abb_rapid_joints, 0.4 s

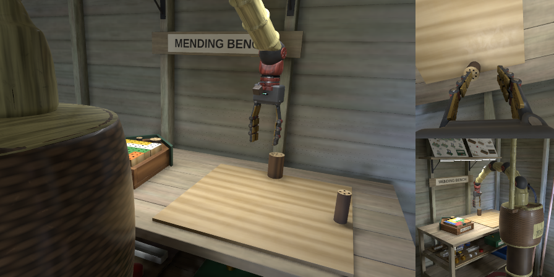R joints 14 57 20 49 1 53 -5, 786 -191 984, 0 1 -100, 18 98 1, 66. Torso joints 417. Base. Camera -205 -421 1240, 88 39 -26, 41 -91 3
MoveAbsJ [14.5,57.2,19.9,49.3,0.7,53.4,-4.8], vmax, fine, tool0;
g_MoveTo 65.8;
Set_torso [417.2];
Set_base [0.0,0.0,0.0];

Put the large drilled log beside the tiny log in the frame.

MoveAbsJ [17.4,61.1,17.8,45.4,0.3,55.2,-7.4], vmax, fine, tool0;
Set_base [-0.1,0.0,0.0];
